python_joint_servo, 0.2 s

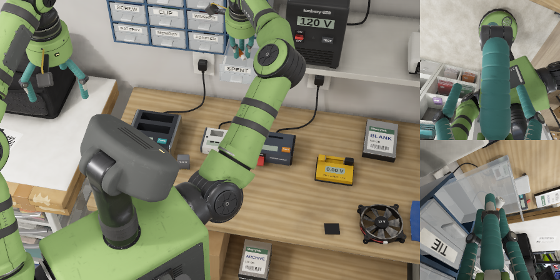R joints -27 126 10 65 -56 80 -68, 465 -565 428, 9 -10 -99, -81 57 -13, 21. L joints 154 -5 -109 49 154 -115 58, 347 -38 681, 0 0 -100, 0 -100 0, 102. Torso joints 825. Camera -547 178 1529, 55 -34 -76, -55 -83 -2
right.servo_j([-0.470, 2.207, 0.181, 1.133, -0.980, 1.394, -1.195])
right.gripper.move(0.021)
left.servo_j([2.686, -0.090, -1.899, 0.847, 2.695, -2.013, 1.014])
left.gripper.move(0.102)
torso.move(0.825)

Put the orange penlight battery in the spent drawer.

right.servo_j([-0.511, 2.175, 0.170, 1.172, -0.999, 1.317, -1.177])
right.gripper.move(0.000)
